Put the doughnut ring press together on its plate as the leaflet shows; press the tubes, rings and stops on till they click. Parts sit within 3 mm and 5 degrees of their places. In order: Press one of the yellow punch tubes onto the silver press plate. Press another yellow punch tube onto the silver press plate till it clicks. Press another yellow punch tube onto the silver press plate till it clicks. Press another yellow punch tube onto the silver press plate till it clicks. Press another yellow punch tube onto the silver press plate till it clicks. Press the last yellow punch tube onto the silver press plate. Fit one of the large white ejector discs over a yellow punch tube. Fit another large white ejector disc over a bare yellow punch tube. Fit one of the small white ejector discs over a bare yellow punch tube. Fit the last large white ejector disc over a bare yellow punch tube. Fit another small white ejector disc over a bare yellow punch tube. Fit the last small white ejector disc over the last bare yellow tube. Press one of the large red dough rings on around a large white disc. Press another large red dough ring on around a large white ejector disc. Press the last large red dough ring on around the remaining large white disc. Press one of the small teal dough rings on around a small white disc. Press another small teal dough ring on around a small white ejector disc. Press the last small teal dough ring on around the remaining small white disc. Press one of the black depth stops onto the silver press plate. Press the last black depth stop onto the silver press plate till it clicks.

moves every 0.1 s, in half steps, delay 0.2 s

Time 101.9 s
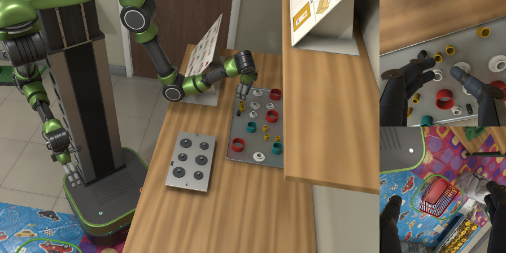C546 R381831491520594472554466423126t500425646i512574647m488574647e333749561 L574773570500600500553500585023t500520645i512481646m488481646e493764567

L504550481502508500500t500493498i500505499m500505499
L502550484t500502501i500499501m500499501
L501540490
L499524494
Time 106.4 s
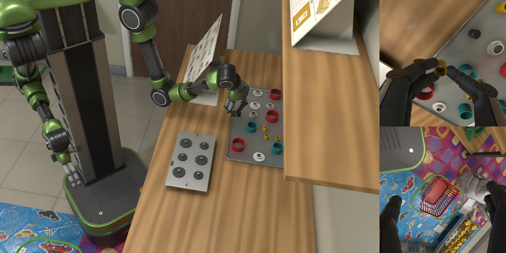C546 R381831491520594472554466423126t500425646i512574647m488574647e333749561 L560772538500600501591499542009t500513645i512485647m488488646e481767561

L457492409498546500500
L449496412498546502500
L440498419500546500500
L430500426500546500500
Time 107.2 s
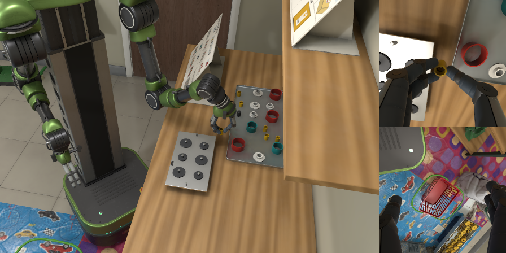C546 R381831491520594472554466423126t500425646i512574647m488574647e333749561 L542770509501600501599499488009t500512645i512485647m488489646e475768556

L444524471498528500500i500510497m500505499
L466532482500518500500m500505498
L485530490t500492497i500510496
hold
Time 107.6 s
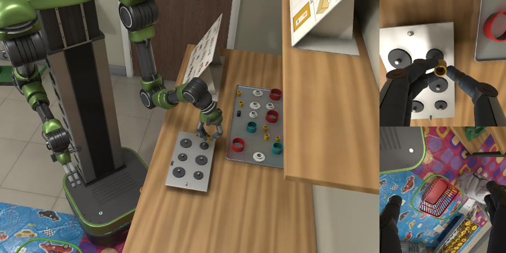C546 R381831491520594472554466423126t500425646i512574647m488574647e333749561 L529773501500600500594500465009t500513645i512485647m488489646e469769559

hold
L500504498
hold
hold
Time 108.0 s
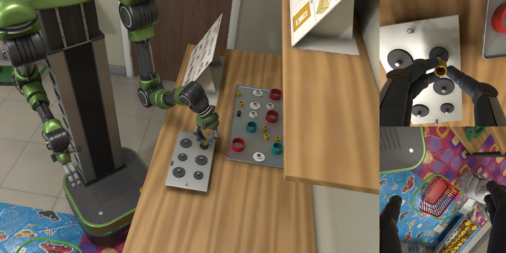C546 R381831491520594472554466423126t500425646i512574647m488574647e333749561 L527776500500600500593500462008t500513645i512485647m488489646e467770561

Li500510496m500505498
L500500498
L500490498500498500500
L498480500500496500500
L498482502500490500500
L497490504500486500500
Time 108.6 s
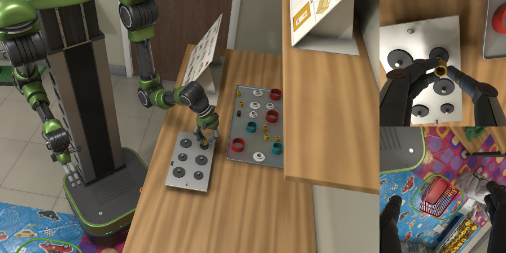C546 R381831491520594472554466423126t500425646i512574647m488574647e333749561 L527776501500600500593500462008t500513645i512486647m488489646e467770561

L496508502500486500500
L498518500500490500500
L498520498
L500512498
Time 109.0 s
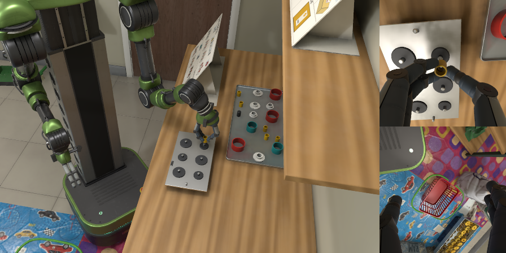C546 R381831491520594472554466423126t500425646i512574647m488574647e333749561 L527774502500600500595499469008t500513645i512486647m488489646e467770561

hold
hold
hold
L500504498504500501500
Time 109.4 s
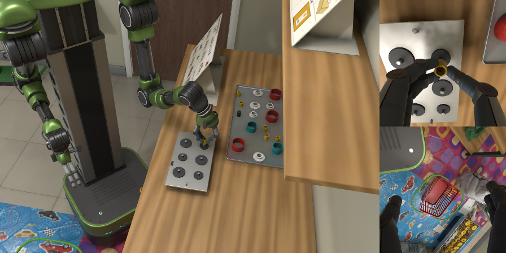C546 R381831491520594472554466423126t500425646i512574647m488574647e333749561 L527776502500600500596500471008t500513645i512486647m488489646e466770562

L500504498508500503500
L500506498
L500506496
L500510496
L500514498
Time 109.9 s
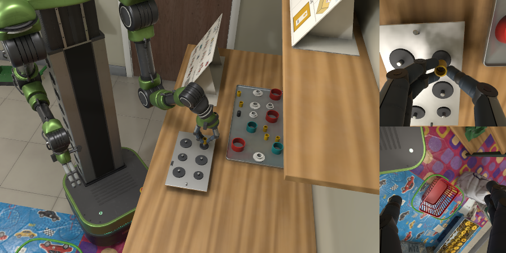C546 R381831491520594472554466423126t500425646i512574647m488574647e333749561 L527777502499600503596502471008t500513645i512486647m488489646e467770561

L500518498
L500522498t500494498i500508497m500504499
L498518496t500498499i500503499m500501499
L500514496t500501500i500499500m500499500
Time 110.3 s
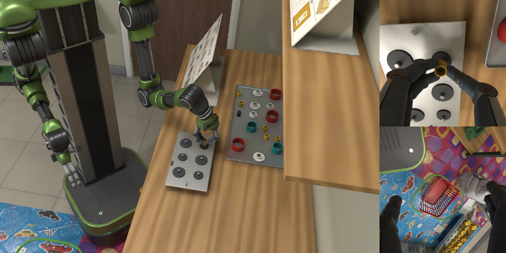C546 R381831491520594472554466423126t500425646i512574647m488574647e333749561 L527779502499600503596502471008t500513645i512486647m488489646e467770561

L500504496t500502500i500498500m500498500
L500498498t500503500i500497500m500496500
L498484500496500499500m500497500
L498472500494500497500i500498500
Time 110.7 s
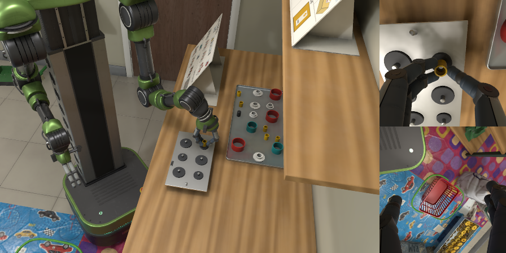C546 R381831491520594472554466423126t500425646i512574647m488574647e333749561 L527781502499600503596502471012t500515646i512484647m488488646e466770562

L498472500t500501500i500501500m500498500
Lt500495500i500505500m500503501
L500496498i500506500
L500504498t500494500i500506500m500504501
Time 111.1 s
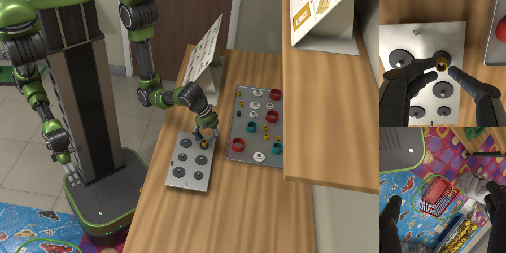C546 R381831491520594472554466423126t500425646i512574647m488574647e333749561 L527777502500600500596500471016t500517646i512482647m488485646e466770562

L500506498t500494500i500506500m500506500
L500510498t500494500i500506500m500506500
L500516498t500495500i500506500m500506500
L500526498t500499499i500502499m500502499
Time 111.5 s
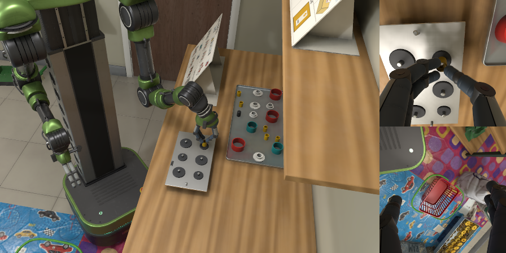C546 R381831491520594472554466423126t500425646i512574647m488574647e333749561 L527777502500600500596500471003t500509646i512489647m488490647e466770562

L500536498t500497498i500504498m500504498
L500544498t500493497i500506497m500506497
L500542496t500492497i500508497m500508497
L500538498
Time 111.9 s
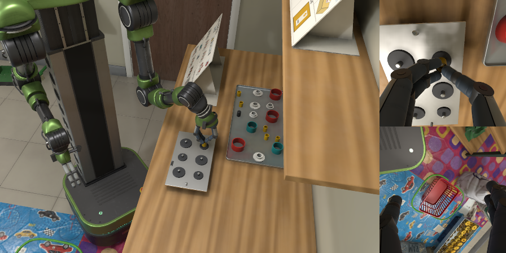C546 R380831491520594472554466423126t500425646i512574647m488574647e333749561 L527778502501600499596498471000t500507644i512489647m488491647e465770563

L500522498
L498502498t500493498m500508497
L498484498t500497499i500506498m500504498
L498468498t500505501i500499499m500498499
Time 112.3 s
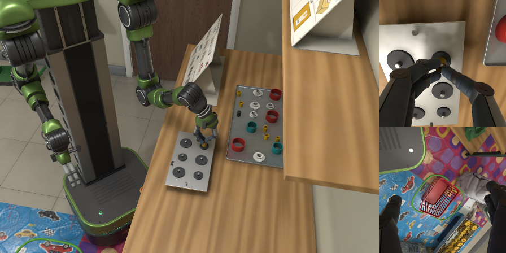C546 R380831491520594472554466423126t500425646i512574647m488574647e333749560 L527778502501600500596499471000t500506644i512489647m488491647e465770563

L498466498t500510501i500495499m500493499
Lt500511501i500494500m500492500
hold
hold
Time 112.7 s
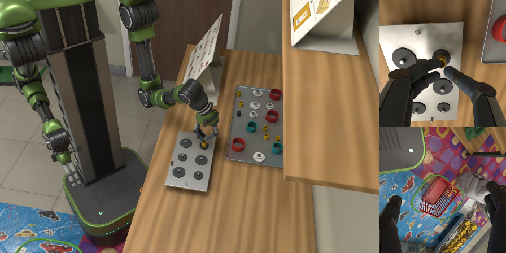C546 R381831491520594472554466423126t500425646i512574647m488574647e333749561 L527773502500600500596500471008t500512645i512487646m488488646e467770561

hold
Li500499500
hold
L508500497500496500500t500504500i500496500m500496500
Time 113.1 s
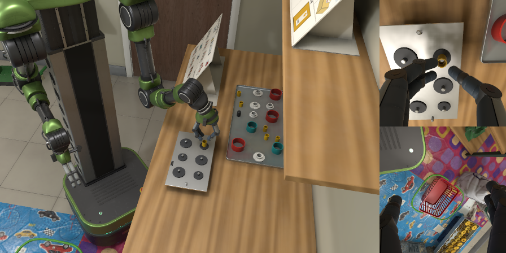C546 R381831491520594472554466423126t500425646i512574647m488574647e333749561 L526773502500600500596500471016t500517645i512484646m488484647e467770560

L524498497500490500500
L552498498500480500500m500497500
L581500502500470500500
L602502510500462500500
L611502521500456500500
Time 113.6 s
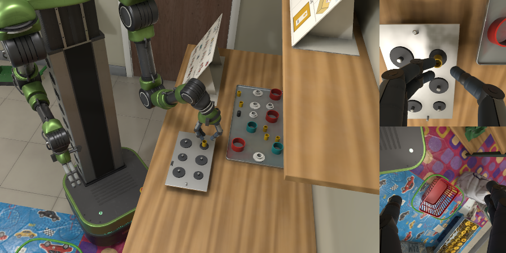C546 R380831491520594472554466423126t500425646i512574647m488574647e333749561 L530773502500600500597500476023t500521645i512481646m488480647e469769559

L613502534500454498500
L609502549500454498500
L602504560502454498500
L595508569502454500500
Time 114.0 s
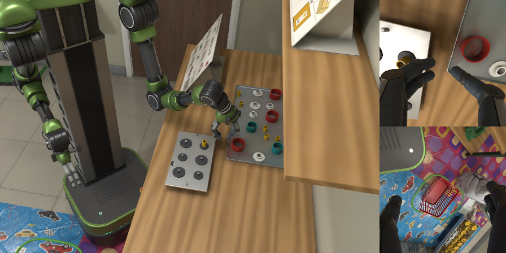C546 R381831491520594472554466423126t500425646i512574647m488574647e333749561 L548773506499600500600501500024t500521645i512480646m488480647e479766553

L592514575502454500500
L592518577500454498500
L596520573500454498500
L597522567502454498500
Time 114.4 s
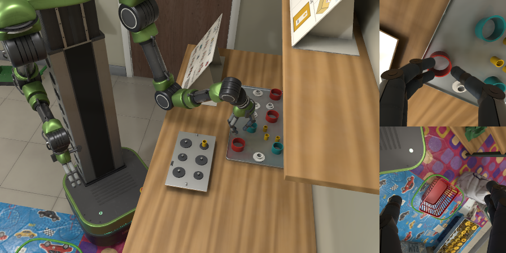C546 R381831491520594472554466423126t500425646i512574647m488574647e333749561 L563774516499600500597501524024t500521645i512480646m488480647e488763553

L602526558502454500500
L605530548502456500500
L593530535502462498500
L571530523500472498500
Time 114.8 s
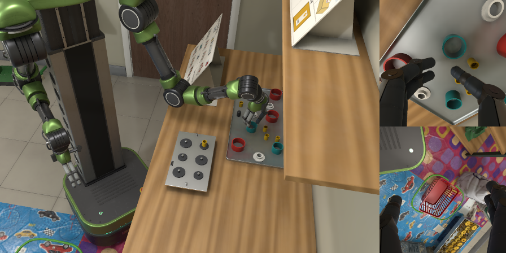C546 R381831491520594472554466423126t500425646i512574647m488574647e333749561 L582778530500600500585500552024t500521645i512480646m488480647e498759554

L544524513500482498500
L521514504
hold
hold
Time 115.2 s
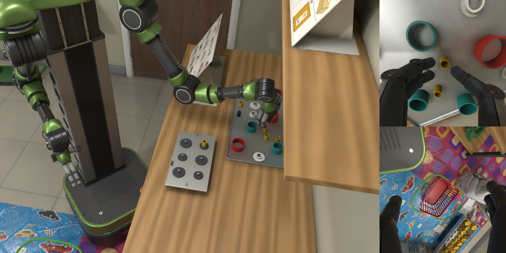C546 R381831491520594472554466423126t500425646i512574647m488574647e333749561 L595782535500600500574500567024t500521645i512480646m488480647e507754553

hold
hold
L500512498
L500520498
L500528498
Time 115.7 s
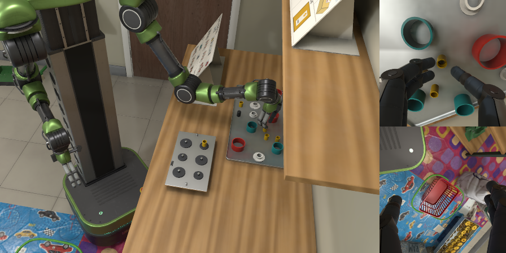C546 R381831491520594472554466423126t500425646i512574647m488574647e333749561 L597783535500600500573500569024t500521645i512480646m488480647e508754553

L500530498
L500528498
L500522498t500496500i500504500m500504500
L500514498i500505500m500505500
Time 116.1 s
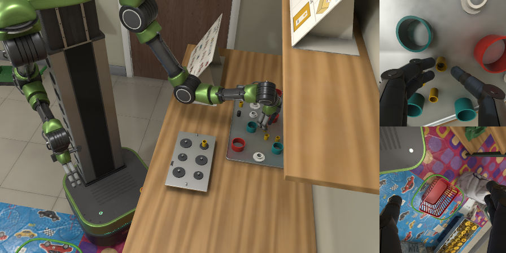C546 R381831491520594472554466423126t500425646i512574647m488574647e333749561 L597787535500600500573500569024t500521645i512480646m488480647e507754553

L500508498t500496500m500505500
Lt500496500i500505500m500505500
Lt500496500i500505500m500505500
Lt500496500i500505500m500505500
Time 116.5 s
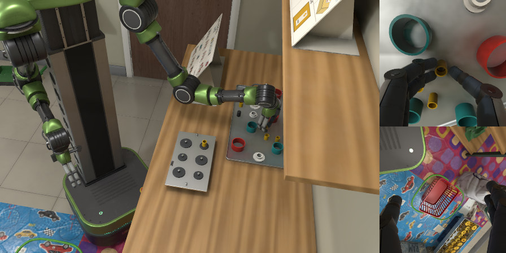C546 R381831491520594472554466423126t500425646i512574647m488574647e333749561 L597790535500600500573500569016t500518645i512484647m488484647e506755554

Lt500501500i500500499m500506500
Lt500497499i500502499m500502499
L500498496t500493497i500505498m500504498
L500482496m500503498
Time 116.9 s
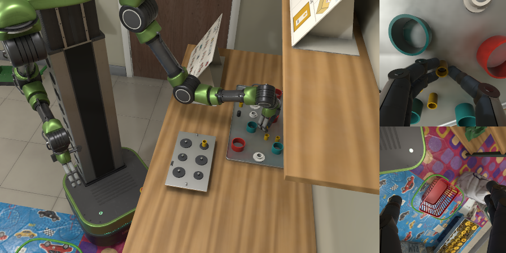C546 R381831491520594472554466423126t500425646i512574647m488574647e333749561 L597790536500600500573500569011t500516646i512487647m488488647e506755554

L498462496m500504498
L491444493502502500500m500505498
L480438486502508500500
L453442465500520500500
